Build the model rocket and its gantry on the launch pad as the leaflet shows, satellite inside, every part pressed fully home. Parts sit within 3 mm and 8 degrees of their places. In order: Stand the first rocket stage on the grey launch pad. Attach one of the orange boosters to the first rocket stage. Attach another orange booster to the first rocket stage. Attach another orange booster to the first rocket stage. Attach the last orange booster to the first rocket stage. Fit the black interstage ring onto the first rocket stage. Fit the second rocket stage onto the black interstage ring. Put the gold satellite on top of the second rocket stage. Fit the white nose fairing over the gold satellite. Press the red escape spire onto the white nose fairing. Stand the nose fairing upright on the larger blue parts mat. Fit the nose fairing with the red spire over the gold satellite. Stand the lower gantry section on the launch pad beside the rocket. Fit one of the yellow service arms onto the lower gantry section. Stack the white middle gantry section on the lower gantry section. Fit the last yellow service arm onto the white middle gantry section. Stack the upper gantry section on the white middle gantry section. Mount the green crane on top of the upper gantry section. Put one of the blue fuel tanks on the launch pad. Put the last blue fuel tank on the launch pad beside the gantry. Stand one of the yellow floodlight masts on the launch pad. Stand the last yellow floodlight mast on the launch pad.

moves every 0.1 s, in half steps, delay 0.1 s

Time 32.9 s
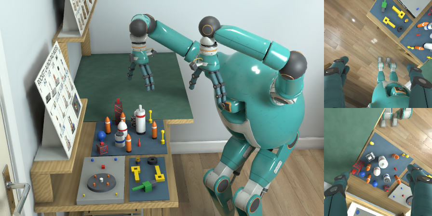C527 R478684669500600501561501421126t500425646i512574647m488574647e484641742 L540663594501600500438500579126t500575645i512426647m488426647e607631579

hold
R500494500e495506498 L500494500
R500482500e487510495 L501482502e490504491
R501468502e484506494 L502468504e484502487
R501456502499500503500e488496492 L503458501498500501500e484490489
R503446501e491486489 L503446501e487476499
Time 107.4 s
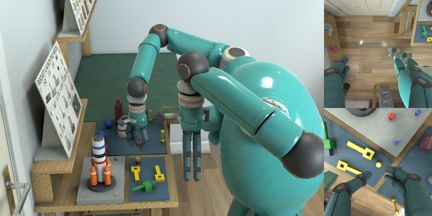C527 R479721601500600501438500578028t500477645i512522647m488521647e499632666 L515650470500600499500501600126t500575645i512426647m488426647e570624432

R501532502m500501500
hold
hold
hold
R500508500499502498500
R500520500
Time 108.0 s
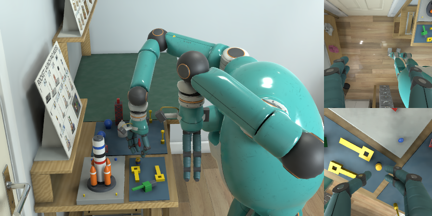C527 R479727601500600501438500578029t500476646i512523647m488522647e498637666 L516650470500600499500501600126t500575645i512426647m488426647e570624432

R500530500
R500536500
R500532500
R500524500
R501514502
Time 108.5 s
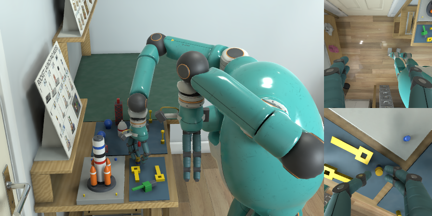C527 R479734601501600500438500579029t500476646i512523647m488523647e497641665 L515650470500600499500501600126t500575645i512426647m488426647e570624432

hold
R500500500
hold
Rt500507500i500495500
Rt500511498i500490497
Rt500511498i500490497
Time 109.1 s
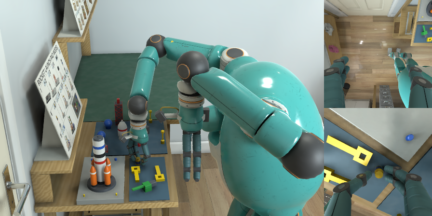C527 R479736601501600500438500579025t500479646i512521647m488523647e497642665 L516650470500600499500501600126t500575645i512426647m488426647e570624432

Rt500511497i500490497
Rt500510497i500490496
Rt500510498
hold
Rt500509498
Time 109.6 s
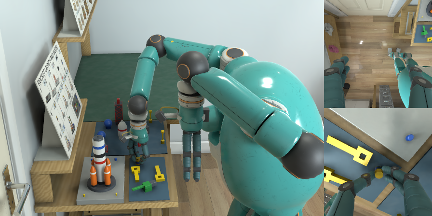C527 R479736601501600500438500579014t500488645i512516645m488523647e497642665 L516650470500600499500501600126t500575645i512426647m488426647e570624432

Rt500510497
hold
hold
R499472498
R496440495500502500500
R487408484500506500500e507444497
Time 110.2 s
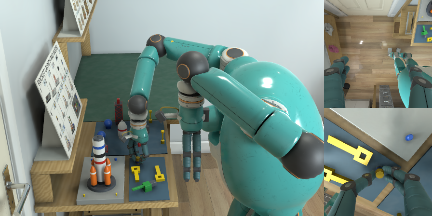C527 R479734601501600500438500579013t500490645i512518646m488523647e497641665 L515650470500600499500501600126t500575645i512426647m488426647e570624432

R477390473499510498500e504438485
R461388456499514498500e495444467
R454398444499516498500
R445404434500516500500
R439404429500516500500
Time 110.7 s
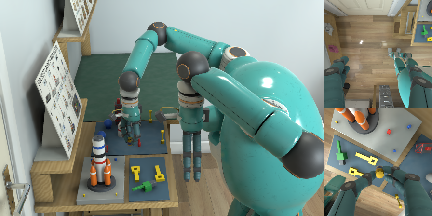C527 R472707592502600500447501585013t500490645i512518646m488523647e497628659 L516650470501600499500501600126t500575645i512426647m488426647e570624432

R440412426500518500500
R440414426500518500500
R437414425500516500500e490472402
R440428428500512500500e496480399
R455470446498508501500
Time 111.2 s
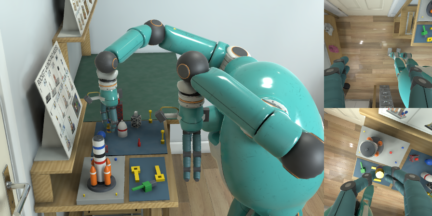C527 R455683572502600499460501592013t500490645i512518646m488523647e493620636 L515650470500600499500501600126t500575645i512426647m488426647e570624432

R470510467
R484520487
hold
hold
R500500500501500502500
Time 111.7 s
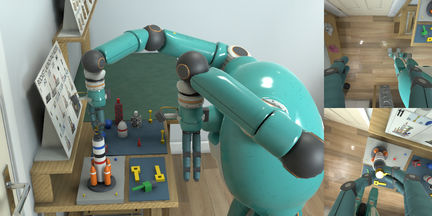C527 R448681563502600499464502593013t500490645i512518646m488523647e492622624 L515650470500600499501501600126t500575645i512426647m488426647e570624432

hold
R500504500
R502508499497500499500
R502512499
R500512500
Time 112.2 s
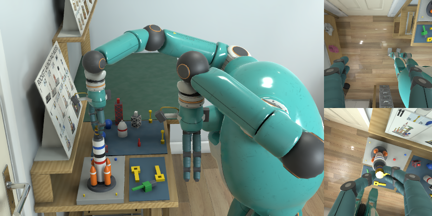C527 R448681563502600498464502593013t500490645i512518646m488523647e492622625 L516650470500600499500501600126t500575645i512426647m488426647e570624432

R500514500
R500516500
R500512500
hold
hold
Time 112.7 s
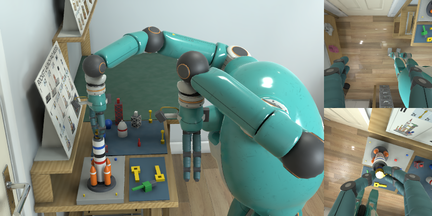C527 R448685563502600498464503593013t500490645i512518645m488523647e491624625 L515650470500600499500501600126t500575645i512426647m488426647e570624432

Rt500504498i500494498
Rt500499500i500499500
Rt500498500i500501500m500502500
Rt500497500i500502500m500503500
Rt500496500i500504500m500505500
Rt500491500i500506500
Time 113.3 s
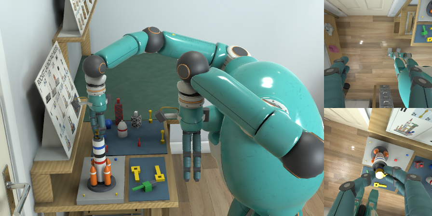C527 R448685563502600498464503593018t500487645i512520646m488524647e491624625 L515650470500600499500501600126t500575645i512426647m488426647e570624432

Rt500490500m500501500
Ri500502501m500497500
Ri500498501m500495500
Rt500499500
hold
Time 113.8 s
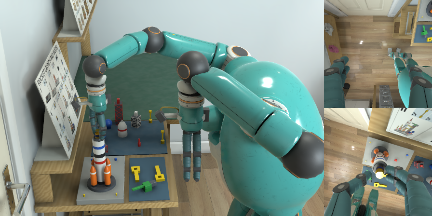C527 R448685563502600498464503593030t500477645i512524647m488524647e491624625 L516650470500600499500501600126t500575645i512426647m488426647e570624432

hold
hold
R509494520t500492500i500508500m500508500
R519492544t500483500i500516500m500517500
R532504573i500516500
R543522595e519488603
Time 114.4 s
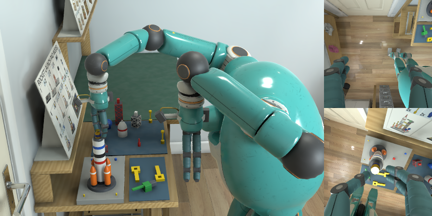C527 R450684568502600498464502593041t500470646i512529647m488529647e492622631 L515650470500600499500501600126t500575645i512426647m488426647e570624432

R548532606502502499500
R549534607
R549534607
R547536608502500499500
R538536612e552508591
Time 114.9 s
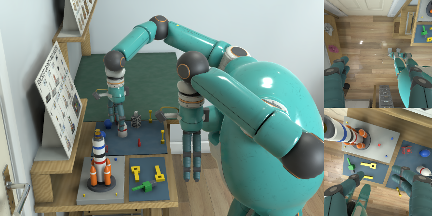C527 R462692595501600498465502593062t500460645i512539647m488539647e499622660 L516650470500600499500501600126t500575645i512426647m488426647e570624432

R528538614e559506586
R511538615
R496538617502502499500
R481536617503502501500
R471536615
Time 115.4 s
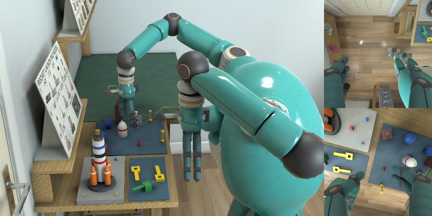C527 R467702626501600499465501594062t500460645i512539647m488539647e514625682 L516650470500600499500501600126t500575645i512426647m488426647e570624432

R467540610
R468542603e520516520
R477540578503500501500
R486536548
R494524522
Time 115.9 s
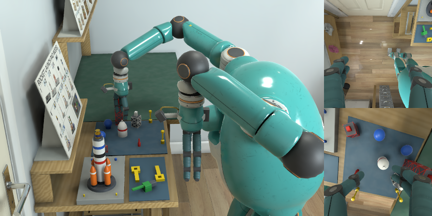C527 R460712654501600500465501594062t500460645i512539647m488539647e521630690 L516650470500600499500501600126t500575645i512426647m488426647e570624432

hold
hold
hold
R500522500t500504500i500496500m500496500
R502546499t500512500i500488500m500488500
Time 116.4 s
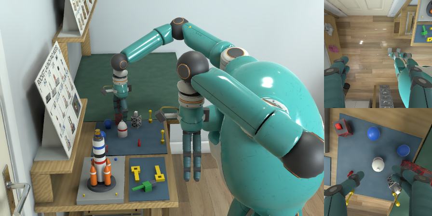C527 R459716656500600500465500594062t500460645i512539647m488539647e521632690 L516650470500600499500501600126t500575645i512426647m488426647e570624432

R502564499t500512500i500488500
R499566498t500512500i500488500m500487500
R500552500t500505499i500496499m500495499
R500534500t500516495i500487496m500487496
R500516500t500504499i500497499m500496499
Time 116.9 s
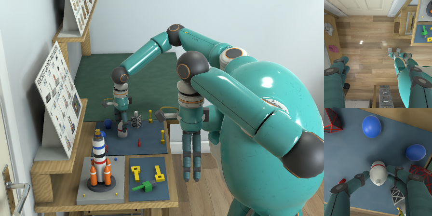C527 R459730656501600500465500594035t500473645i512526647m488526647e517638689 L515650470500600499500501600126t500575645i512426647m488426647e570624432

Rt500513497i500491498m500490498
Rt500522492i500484496m500482495
Rt500528488i500479493m500477492
Rt500527489i500480494m500478493
Rt500525490i500481494m500479493
R501502502t500524491i500482495m500480494
R501478497t500523491i500483495
R498448490m500481494e504472498
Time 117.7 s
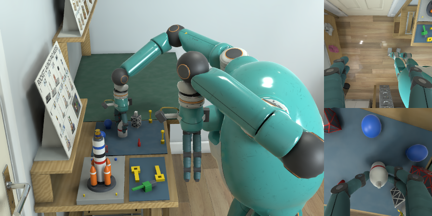C527 R459731656501600501465500594031t500476645i512524646m488525646e517639689 L516650470500600499500501600126t500575645i512426647m488426647e570624432

R492416466498502501500t500520493i500485496m500482495e501458493
R491400439t500515495i500489497m500486496
R487404414500502500500
R484416398501502497500m500487496
R484424392501504497500
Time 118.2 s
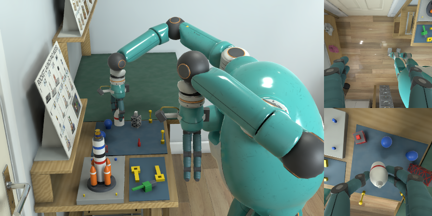C527 R457708641500600500467500594032t500475645i512524646m488525646e516630686 L516650470500600499500501600126t500575645i512426647m488426647e570624432

R483426390500504500500e456466438
R483426390e457464431
R484428392500502500500e459466426
R485428391500504500500
R485430391500504500500
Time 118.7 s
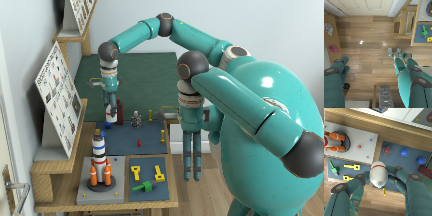C527 R453688612500600501469499595032t500475645i512524646m488525646e504622668 L516650470500600499500501600126t500575645i512426647m488426647e570624432

R485428391
R485428391500502500500
R485428389500504500500
R485432389e487472386
R485452389501502502500
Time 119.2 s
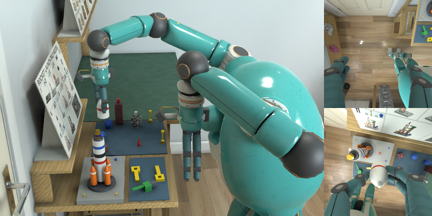C527 R449669582501600501473499596032t500475645i512524646m488525646e496615643 L516650470500600499500501600126t500575645i512426647m488426647e570624432

R486476393501502502500
R491518428t500516495i500488497m500486496
R495542467t500515496i500489497
R498534494t500517495i500487497m500485496
Rt500515495i500489497m500487496
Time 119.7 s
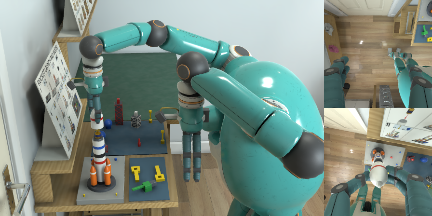C527 R446670563500600502474498596032t500475645i512524646m488525646e494616620 L515650470500600499500501600126t500575645i512426647m488426647e570624432

R501500502t500514495
R500502500t500514496i500490497m500488497
Rt500513496
hold
hold
R499500503i500491497
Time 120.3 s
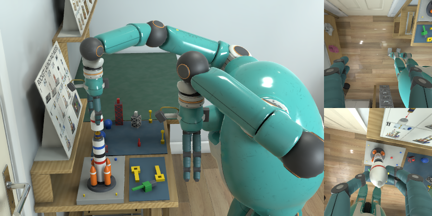C527 R446670563500600501473499596032t500475645i512524646m488525646e494617620 L515650470500600499500501600126t500575645i512426647m488426647e570624432

Rm500489497
Ri500491498
hold
hold
R499504498
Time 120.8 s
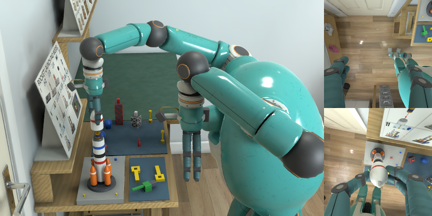C527 R446670564500600501473499596033t500475645i512525646m488525646e494617621 L516650470500600499500501600126t500575645i512426647m488426647e570624432

R499508498501500497500
R500510500
R502510499
R502512499
R500514500
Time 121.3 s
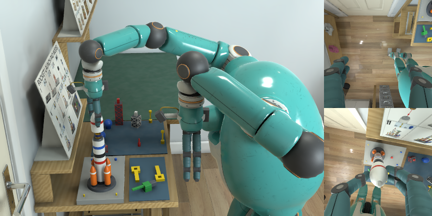C527 R446672563501600502473499596033t500475645i512525646m488525646e493618620 L515650470500600499500501600126t500575645i512426647m488426647e570624432

hold
R500504500
hold
hold
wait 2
R500514500
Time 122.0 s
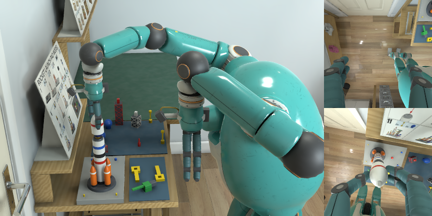C527 R446674563501600502473498596033t500475645i512525646m488525646e493619620 L516650470500600499500501600126t500575645i512426647m488426647e570624432

R500528500
R500532500e497508503
R500526500
R500520500
R500518500
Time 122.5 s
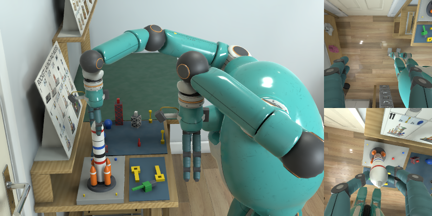C527 R446681563501600502473498596032t500475645i512525646m488525646e492621621 L515650470500600499500501600126t500575645i512426647m488426647e570624432

R500522500i500490497m500488497
R500528500t500515495i500488497m500487497
R500528500t500518494i500487496m500485496
R500522500t500520493i500485496m500483496
R500504500t500521492i500484495m500482495
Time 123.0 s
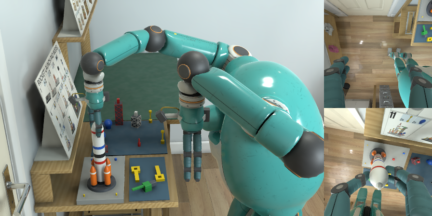C527 R446682563500600501474499596032t500476645i512524646m488525646e492622621 L516650470500600499500501600126t500575645i512426647m488426647e570624432

R500488500
R500488500
R500488500
hold
hold
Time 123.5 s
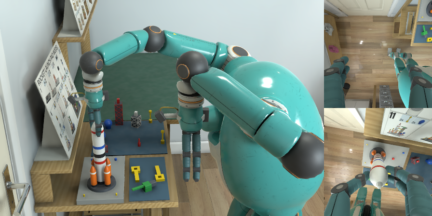C527 R446681563501600502474498596032t500475645i512524646m488525647e492622621 L515650470500600499500501600126t500575645i512426647m488426647e570624432

R500494500t500516495i500488497m500487496
R500498500t500506499i500496499m500495499
Rt500499500i500501500m500501500
R500500500t500498500i500502500m500502500
Rt500497500i500503500m500503500
Rt500497500i500504500m500504500
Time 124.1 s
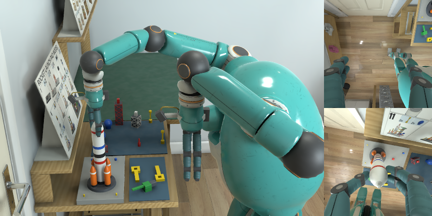C527 R446681563501600502474499596036t500473645i512526646m488527647e492621621 L516650470500600499500501600126t500575645i512426647m488426647e570624432

Rt500495500i500506500m500506500
Rt500495500
Rm500503500
Ri500502500
hold
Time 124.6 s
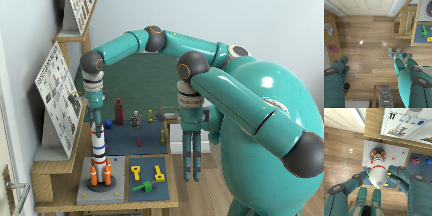C527 R446681563501600502473499596048t500467645i512532646m488533647e492622621 L516650470500600499500501600126t500575645i512426647m488426647e570624432

hold
R502500499
hold
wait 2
R505474502t500508500i500492500m500491500
R515454509t500512500i500488500m500487500
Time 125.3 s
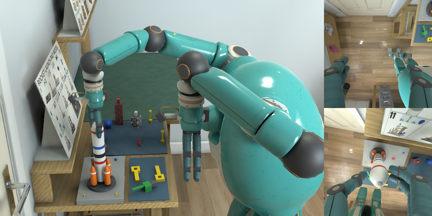C527 R446681563501600502473498596048t500467645i512532646m488533647e492622621 L515650470500600499500501600126t500575645i512426647m488426647e570624432

R546466526t500512500i500488500m500487500e513462549
R577498543t500505499i500497500m500496499e517464584
R590530552500502500500t500502500i500498500m500497500
R594552555t500506498i500495499m500494498
R584568564t500518493i500486495m500485495
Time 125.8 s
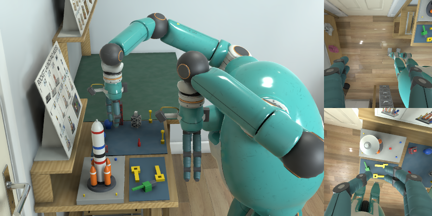C527 R463679573500600502474498597026t500478645i512522647m488521647e495614636 L516650470500600499500501600126t500575645i512426647m488426647e570624432

R574572575499500498500t500501500i500499500m500498500
R553572588t500508497i500493498m500493498
R534570599t500492504i500504503m500507503e530522589
R519570605499502498500m500505502e536526587
R510568609i500504502e542528586
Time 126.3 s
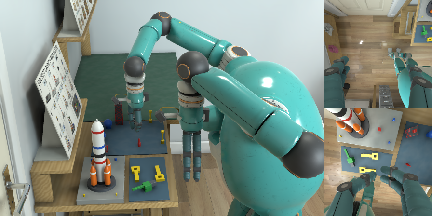C527 R478698596500600501474499597011t500486643i512515645m488514645e501618661 L516650470500600499500501600126t500575645i512426647m488426647e570624432

R505566611
R502566610500500500500
R503566608
R504566601
R502560575
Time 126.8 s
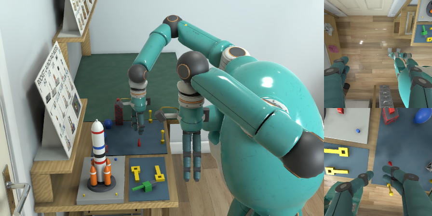C527 R479716625501600500475500597019t500481645i512518647m488518647e513627682 L516650470500600499500501600126t500575645i512426647m488426647e570624432

R501550548
R501530522
hold
hold
hold
hold
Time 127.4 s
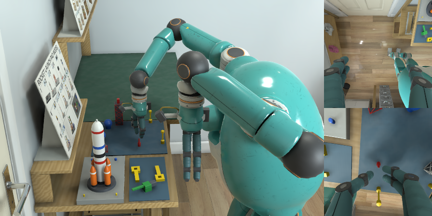C527 R479724634501600500475500597019t500481645i512518647m488518647e518632688 L516650470500600499500501600126t500575645i512426647m488426647e570624432

hold
hold
R497498499
hold
R500500500
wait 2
R500508500
R500518500e494502496
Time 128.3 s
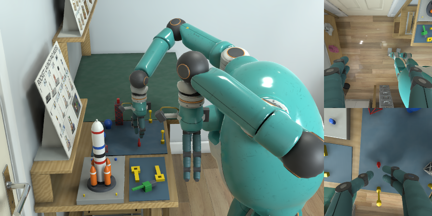C527 R479724634501600500475500597019t500481645i512518647m488518647e518632688 L516650470500600499500501600126t500575645i512426647m488426647e570624432

R500530500e489508494
R500536500500502500500e489514494
R502534499
R500524500
hold
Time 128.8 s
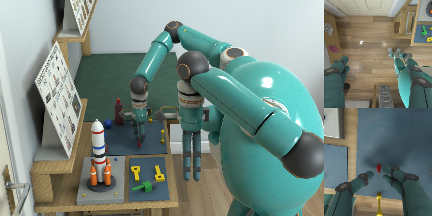C527 R479732633501600500476500597019t500481645i512518647m488518647e515635686 L515650470500600499500501600126t500575645i512426647m488426647e570624432

R500504500
hold
hold
Rt500506500i500494500
Rt500511497i500490497
Rt500511497
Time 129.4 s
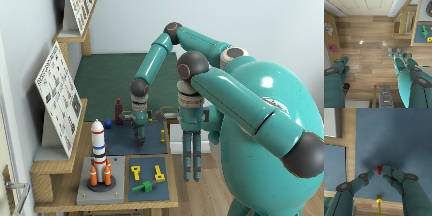C527 R479734633501600500476500597015t500484645i512515647m488518647e515636686 L516650470500600499500501600126t500575645i512426647m488426647e570624432

Rt500512496i500490496
Rt500510497i500491496
Rt500510497i500491496
Rt500509497
Rt500510497
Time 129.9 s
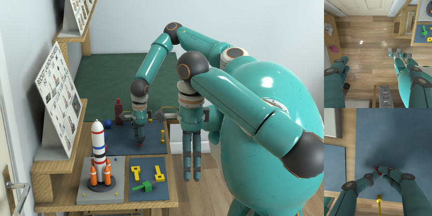C527 R479734633501600500476500597001t500495643i512509644m488518647e515636686 L516650470500600499500501600126t500575645i512426647m488426647e570624432

Rt500510496i500490495
Rt500509496
Ri500488495
hold
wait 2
R493478490
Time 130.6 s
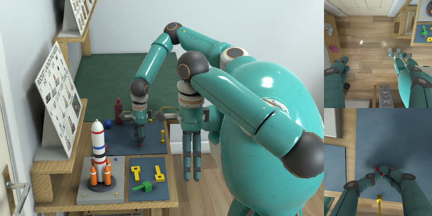C527 R479733633501600500476500597000t500498643i512510645m488518647e515636686 L516650470500600499500501600126t500575645i512426647m488426647e570624432

R487454475
R478432449503500501500
R469420428505502502500
R462414416509502505500e453460437
R461414415509504505500e454456428
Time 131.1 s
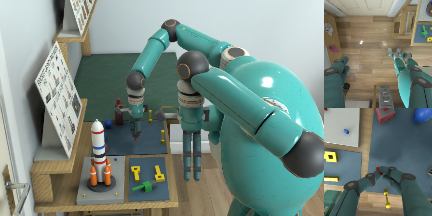C527 R475720624500600502477498597000t500498643i512511645m488518647e511631681 L516650470500600499500501600126t500575645i512426647m488426647e570624432

R463414414509504505500e458458422
R463414414509504505500e462460418
R463416414509502505500e466460412
R463418414509502505500
R463414414509504505500
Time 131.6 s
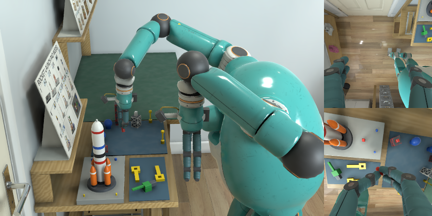C527 R465697601495599511480489597000t500498643i512511645m488518647e500619659 L516650470500600499500501600126t500575645i512426647m488426647e570624432

R463414414509504505500
R463416416509502505500
R463416414509502505500
R463418414509504505500
R464426417507502506500
